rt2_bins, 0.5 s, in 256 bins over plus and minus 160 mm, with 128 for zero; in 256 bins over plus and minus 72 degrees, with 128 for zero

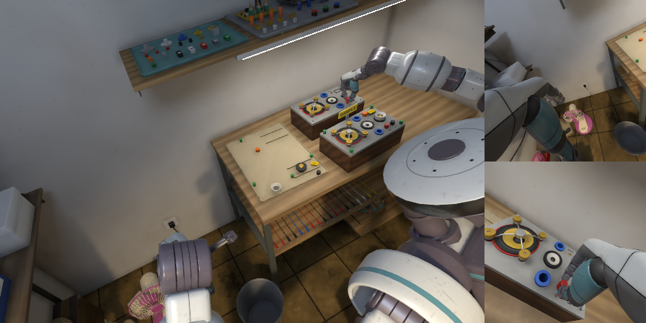R 712 -628 143, 0 1 -100, 95 -31 0, 3, tips 22 42 153, 24 75 155, 9 56 78. L 513 456 293, 0 0 -100, -100 0 0, 119, tips 21 14 152, 30 -130 154, 6 -130 154. Base. Camera 130 503 944, 59 -42 -69, -69 -71 -16

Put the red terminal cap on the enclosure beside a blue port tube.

0 128 128 122 128 128 128 253 127 120 130 127 136 130 128 128 128 128 128 128 128 128 128 0 128 128 128 128 128 128 128 128 128 128 128 128
